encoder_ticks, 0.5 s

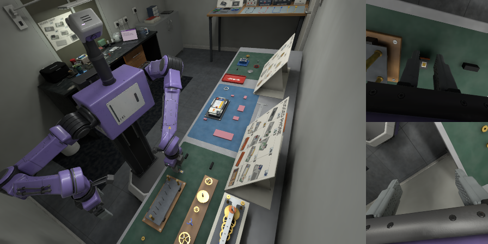R joints 148 99 43 127 43 130 -91, 368 -390 142, 0 0 -100, 97 -25 0, 94. L joints 121 -10 44 85 -28 -59 91, 458 -62 29, 0 0 -100, -19 98 0, 27. Torso joints 712. Base. Camera 836 -328 801, -50 49 -71, 79 60 -14
3736,3175,2533,3496,2540,3522,1018,94,3421,1933,2550,3016,1732,1373,3088,27,712,0,0,2048

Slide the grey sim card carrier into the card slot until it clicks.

3736,3175,2533,3496,2541,3522,1018,94,3400,1917,2536,2999,1728,1389,3093,27,712,0,0,2048
